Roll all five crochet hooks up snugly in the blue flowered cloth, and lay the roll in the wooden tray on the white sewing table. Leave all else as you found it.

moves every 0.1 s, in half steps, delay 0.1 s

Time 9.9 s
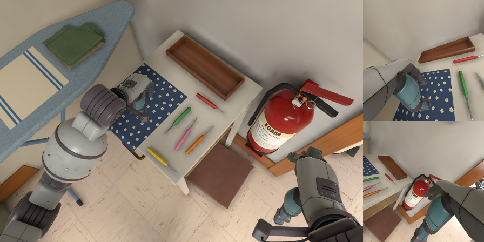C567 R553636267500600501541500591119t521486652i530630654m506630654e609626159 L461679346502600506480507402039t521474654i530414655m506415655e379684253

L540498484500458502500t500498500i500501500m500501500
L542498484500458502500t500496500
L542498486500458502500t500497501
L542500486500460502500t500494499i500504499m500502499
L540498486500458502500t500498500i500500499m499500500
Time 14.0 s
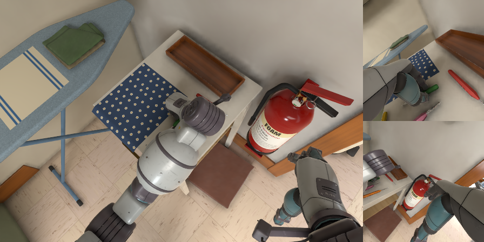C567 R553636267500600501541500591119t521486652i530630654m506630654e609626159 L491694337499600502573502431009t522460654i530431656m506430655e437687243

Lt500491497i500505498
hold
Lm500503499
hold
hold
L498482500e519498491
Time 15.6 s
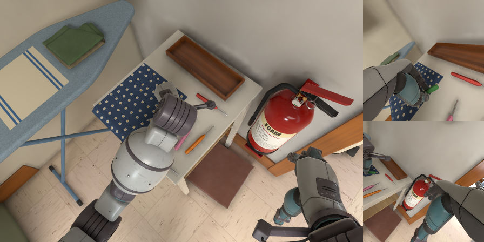C567 R553636267499600501541500591119t521486652i530630654m506630654e609626159 L482679338499600503537503407008t521458654i530432655m506430655e424690246

L436500507498540498500e402508508
L436500507500540498500e404506503
L438500507500540498500e409504501
L438500507500540500500e402496504
L437500509498540500500e404492503
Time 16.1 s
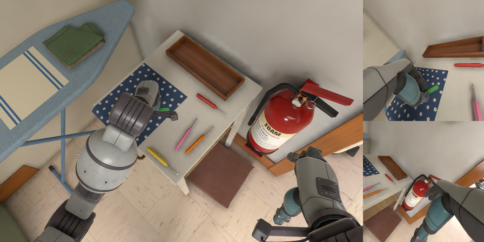C567 R553636267499600501541500591119t521486652i530630654m506630654e609626159 L467679340500600503503503400008t521458654i530432655m506430655e401692246

L437500509498540498500
L437502509498540498500
L444502506500540498500
L452506505500540498500
L458518506500540498500
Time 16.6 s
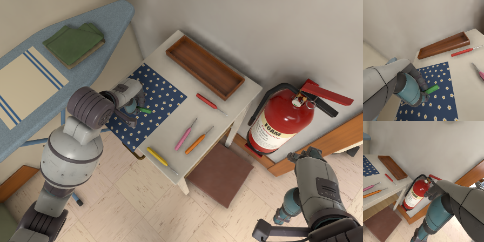C567 R553636267499600501541500591119t521486652i530630654m506630654e609626159 L452679341500600502468502405008t521458654i530432655m506430655e380690246

L460530506498540500500
L474540504498536500500
L488538504500530498500
L500536500500520498500
L502530500500510500500
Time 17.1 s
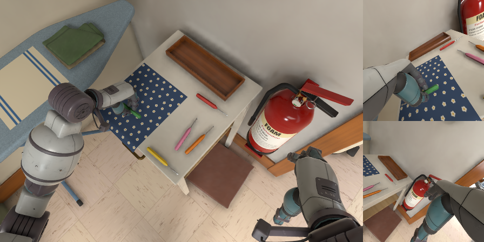C567 R553636267500600501541500591119t521486652i530630654m506630654e609626159 L444686342501600502440502420008t521458654i530432655m506430655e368688243

L502526500
L500524500t501494499i500504499m500502499
L500516500t500498500i500501500m500501500
Lt500501500i500499500m500499500
hold
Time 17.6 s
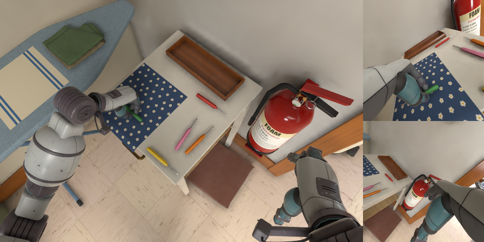C567 R553636267500600501541500591119t521486652i530630654m506630654e609626159 L444692342501600502436502423008t521459654i530431655m506430655e366689241

Li500499500m500499500
Lt500502500i500497500m500497500
Lt500505500i500492500m500494500
Lt500505500i500491500m500493500
Lt500503500
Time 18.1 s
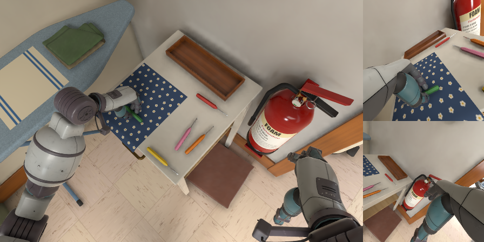C567 R553636267500600501541500591119t521486652i530630654m506630654e609626159 L444693342501600502437502423014t521461654i530428655m506426655e366689241

Lt500500499m500497500
hold
hold
Li500500499
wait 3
L500476500
L502452498
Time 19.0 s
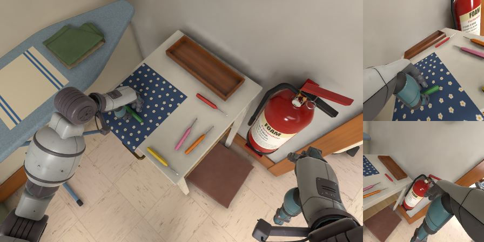C567 R553636267500600501541500591119t521486652i530630654m506630654e609626159 L444693342501600502437502423022t521463653i530421654m506421655e366690241

L515434492500494500500
L528440482500488500500t500503500i500498500m500498499
L532456481502476500500t500504500i500496500m500496499
L526478484502466500500m500496500
L528494484502460500500
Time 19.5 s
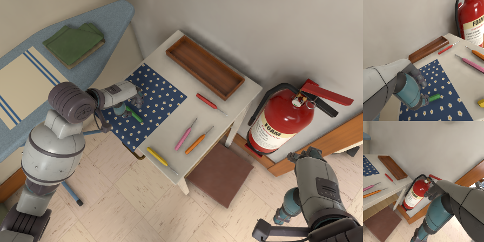C567 R553636267500600501541500591119t521486652i530630654m506630654e609626159 L448680340501600502443503418026t521465653i530419654m506419654e370687246

L531496479502458502500
L537496477502458502500
L541496476502460502500
L541500476502460502500
L541500474502460502500
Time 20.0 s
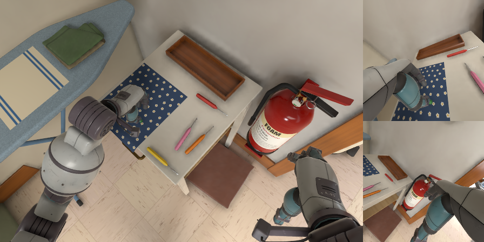C567 R553636267500600501541500591119t521486652i530630654m506630654e609626159 L456678335500600504475504403030t521467653i530417654m506417654e382692244

L541498474502458502500
L541498476502458502500
L543498476502460502500
L543500476502460502500
L543498476502460502500
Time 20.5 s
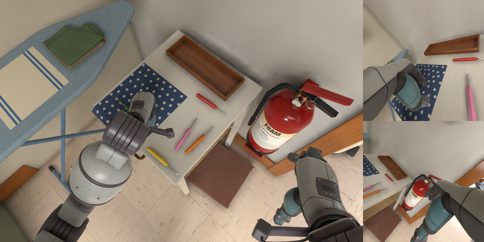C567 R553636267500600501541500591119t521486652i530630654m506630654e609626159 L465678329499600506507506400030t521467653i530417654m506417654e398694243

L541498476502460502500e578500493
L539498478502462502500e608510465
L537500479502464502500e634516437
L537500477502464502500e647510425
L539500476503462504500e639498428
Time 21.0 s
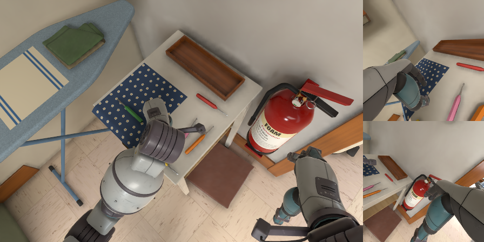C567 R553636267500600501541500591119t521486652i530630654m506630654e609626159 L476677323497600507543508410030t521467653i530417654m506417654e422696236

L541500476503460504500e632486433
L541500476503460504500e623476438
L541500476503460504500e613470442
L539500478503460504500e606464447
L536500481502466502500e589464457
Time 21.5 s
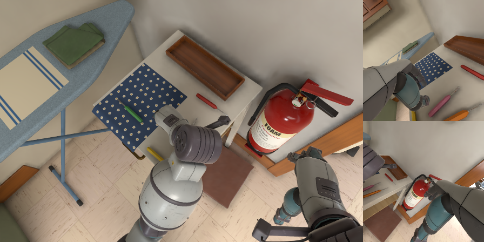C567 R553636267500600501541500591119t521486652i530630654m506630654e609626159 L485677318494600507568509427030t521467653i530417654m506417654e454693220

L528500484502474502500e564470469
L515500492500484502500e538482483
L506500497e517490494
hold
hold
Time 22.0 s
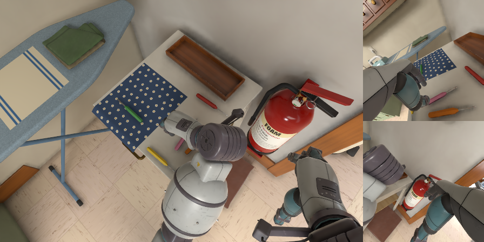C567 R553636267500600501541500591119t521486652i530630654m506630654e609626159 L491677314491599506583511445030t521467653i530417654m506417654e469687213

hold
L508516511497500496500e497500508
L513532522495500493500e492498517
L519554534495500491500e482502527
L519564536494500489500e472506530
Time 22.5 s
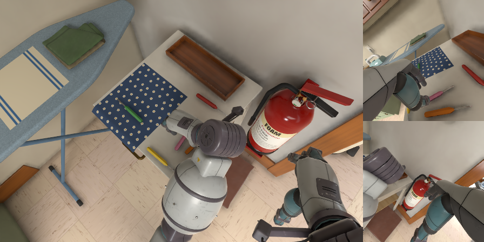C567 R553636267500600501541500591119t521486652i530630654m506630654e609626159 L493681316494600504583507445030t521467653i530417654m506417654e468687214

L511562523e469512525
L505546509e472514514
L502534500500500498500e477514505
L500526500e482510503
L500516500e490506501
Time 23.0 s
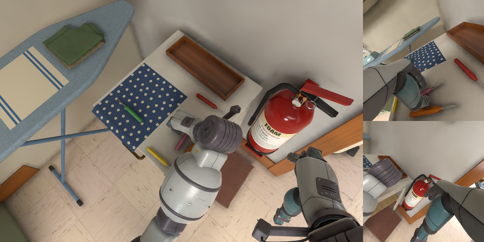C567 R553636267500600501541500591119t521486652i530630654m506630654e609626159 L496693320498600501584502445030t521467653i530417654m506417654e461689219

hold
hold
Lt500499500i500501500m500501500
Lt500496500i500504500m500505500
hold
Li500504500m500505500
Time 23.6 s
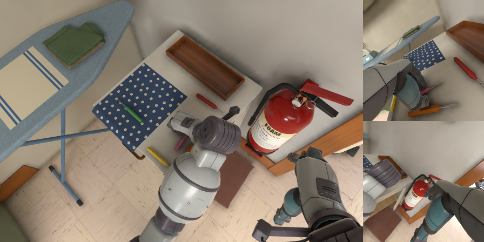C567 R553636267500600501541500591119t521486652i530630654m506630654e609626159 L496694320499600501584502445028t521466653i530418654m506418654e460690219

Lt500496500i500504500m500505500
Li500504500m500505500
Lt500496500i500505500m500505500
Lt500496500i500505500m500505500
Lt500495500i500505500m500505500
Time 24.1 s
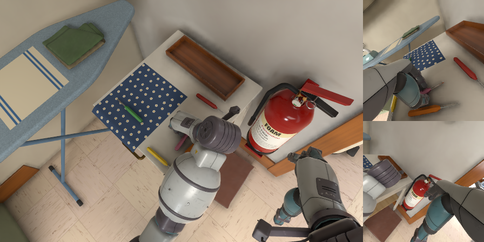C567 R553636267500600501541500591119t521486652i530630654m506630654e609626159 L496694320499600501584502445017t521463653i530425655m506426655e460690219

L498504500t500495500i500505500m500505500
Lt500494500i500505500m500502500
Lt500499500i500505500m500500499
Lt500496499i500501500m500502499
Lt500493498i500502499m500504499
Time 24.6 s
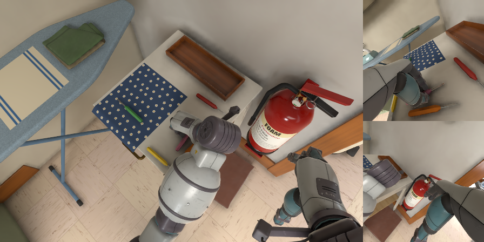C567 R553636267500600501541500591119t521486652i530630654m506630654e609626159 L496694320499600501584502445010t521461654i530432655m506430655e460690219

Lt501490497i500502498
Li500503499
hold
Lt500492498
hold
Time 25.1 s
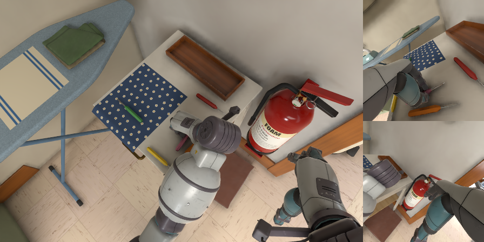C567 R553636267500600501541500591119t521486652i530630654m506630654e609626159 L496694320499600501584502445008t521459653i530432655m506431655e460690219

hold
L498482500e514492496
L498460500500502500500e526484496
L500444502498514500500e519486503
L498448500494528501500e498494514
L485452508492536501500e476502528
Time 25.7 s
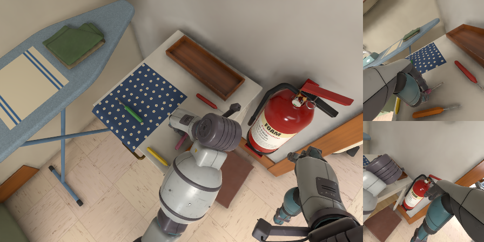C567 R553636267500600501541500591119t521486652i530630654m506630654e609626159 L496688320499600501582501443007t521459653i530432655m506431655e463688219

L472458516492540499500i499504498m500504498e463506536
L463474523492540499500e445512542
L463486523492542499500e434514546
L455496526490542499500e418514550
L450500529490542497500e407512556
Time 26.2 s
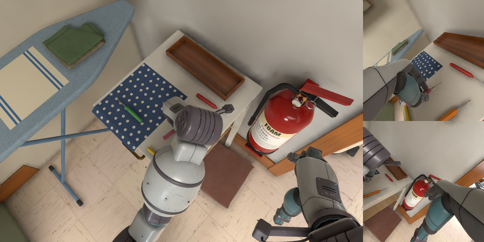C567 R553636267500600501541500591119t521486652i530630654m506630654e609626159 L489679324497600495558497419007t521459653i529432654m505432655e453690228

L444502534492540497500e395508561
L442502534492540497500e391504560
L442500534492540497500e408500549
L444500532490540497500e428498534
L444500532490540497500
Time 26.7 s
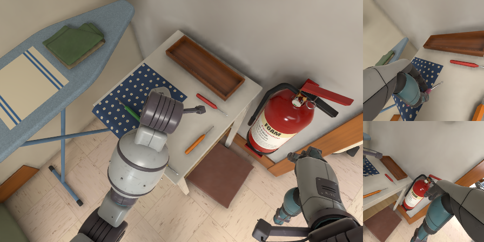C567 R553636267500600501541500591119t521486652i530630654m506630654e609626159 L476679332495599488526490404007t521459653i529432654m505432655e428691242

L444500534492540499500e428490532
L444500534492542499500e403482544
L442502532492542497500e388474550
L442500532490540497500e405474542
L444502532490540497500
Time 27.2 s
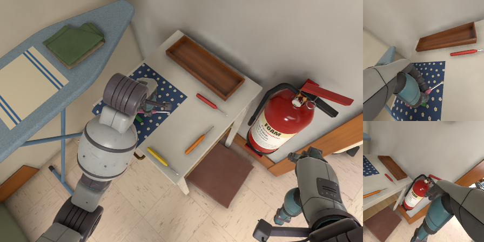C567 R553636267499600501541500591119t521486652i530630654m506630654e609626159 L462679339490598483491482402007t521459653i529432654m505432655e408688251

L450500531490540497500
L452504529492540497500
L455510526492540497500
L461518524492540497500t499494499m501504498
L474530516492536499500
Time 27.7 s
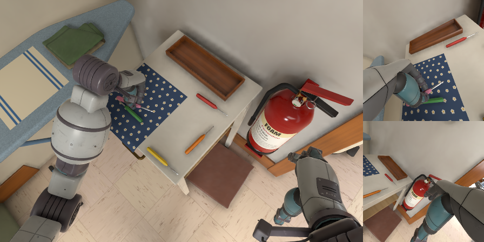C567 R553636267499600501541500591119t521486652i530630654m506630654e609626159 L449680346484597480458475413007t521459653i529432654m505432655e394683257

L487540508494532499500
L498540500496522499500
L500532500498512500500
L502526500498504500500
L500526500t500495498i500503499m500502499
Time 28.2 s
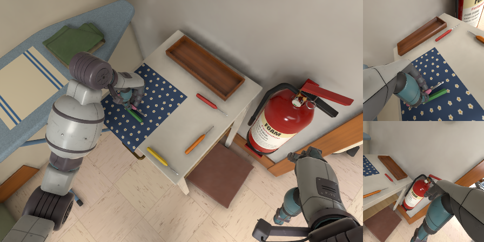C567 R553636267500600501541500591119t521486652i530630654m506630654e609626159 L445688348480596479438471427007t521459654i529432654m506432654e389682257

Lt500498500i500501500m500501500
L500506500t500501500i500499500m500499500
L500500500
Lt500501500i500499500m500499500
Lt500503500i500494500m500493500
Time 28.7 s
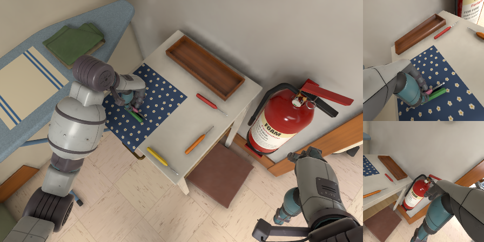C567 R553636267500600501541500591119t521486652i530630654m506630654e609626159 L445692348480596478438471427008t521460654i529432654m506432654e389683257

Lt500505499i500490500m500490500
Lm500491500
Lt501501499
Lt501499500
hold
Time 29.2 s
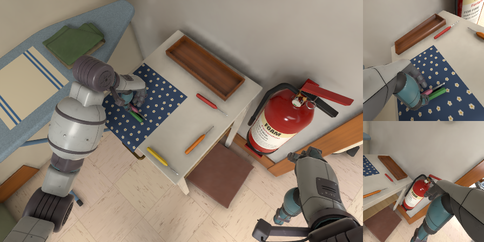C567 R553636267500600501541500591119t521486652i530630654m506630654e609626159 L445692348480596478438471427022t521464653i529421654m506421654e389683256

hold
L500476500
L504454497
L517436490502496500500
L529444478504488499500t500502500i500497500m500498500
L535460475506476499500t500504500i500496500m500496500
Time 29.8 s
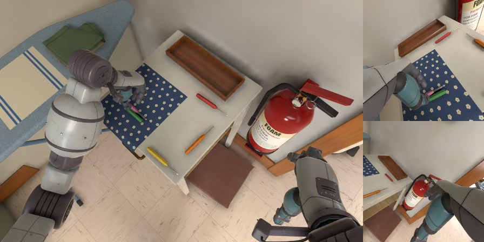C567 R553636267500600501541500591119t521486652i530630654m506630654e609626159 L447683347481596479439471426022t522463653i529421654m506421654e390681259

L535480475508468501500
L539494472510462501500
L546498467510462501500
L551498462510462501500
L553496462510462501500
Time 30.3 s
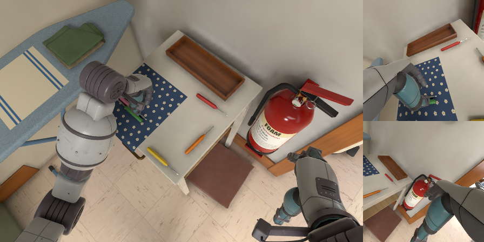C567 R553636267500600501541500591119t521486652i530630654m506630654e609626159 L457679340487597482464478409030t521467653i529417654m506417654e397685255

L553498460510462501500
L551498462510462501500
L551498462510462501500e542514480
L551498462510462501500e523504493
L550498465510464501500e527502492
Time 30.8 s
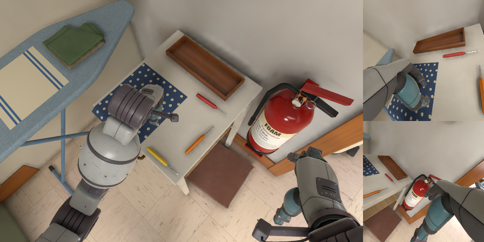C567 R553636267500600501541500591119t521486652i530630654m506630654e609626159 L471678331492599487496487401030t521467653i529417654m506417654e408689249

L544496470510466501500e566514468
L548498467510468499500e620528431
L551500462508464501500e638528416
L555498460510462503500e628514419
L553496460510462503500e611504428
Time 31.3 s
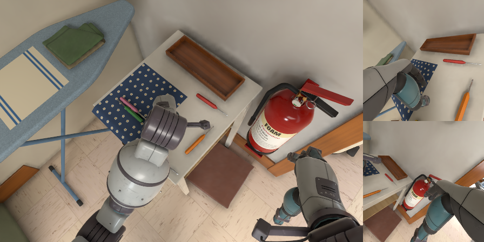C567 R553636267500600501541500591119t521486652i530630654m506630654e609626159 L483677323496600493527495404030t521467653i529417654m506417654e428694238

L553498462510462503500e597498432
L551500462510462501500e590492437
L554500464510462503500e586488439
L553500462510462503500e582484440
L546500467508468503500e570482450
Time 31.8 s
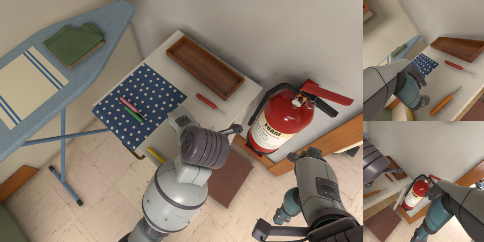C567 R553636267500600501541500591119t521486652i530630654m506630654e609626159 L496677314496600501557503418030t521467653i529417654m506417654e453693222

L535500475506476501500e551484461
L520500487504486501500e529490478
hold
hold
L500502500
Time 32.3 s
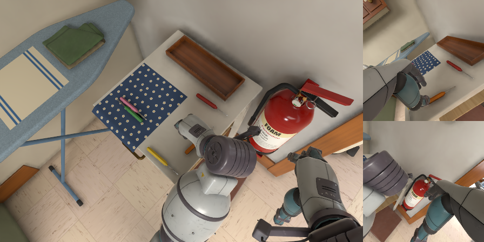C567 R553636267500600501541500591119t521486652i530630654m506630654e609626159 L502676309495600505569507428030t521467653i529417654m506417654e464690214

hold
hold
L500502500
L503518504498500498500e492504503
L507536507495500497500e481508507
L507558509495502495500e467516513
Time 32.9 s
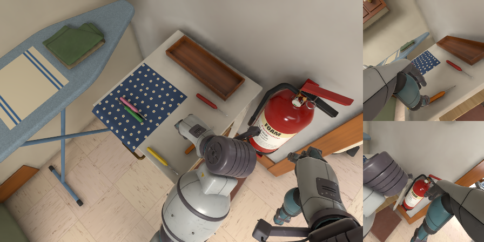C567 R553636267500600501541500591119t521486652i530630654m506630654e609626159 L503678309495600505568507427030t521467653i529417654m506417654e464690214

L507566509495502495500e456520516
L503562506e458520514
L503542504e467514513
L500530500e477510507
L500522500e480508505
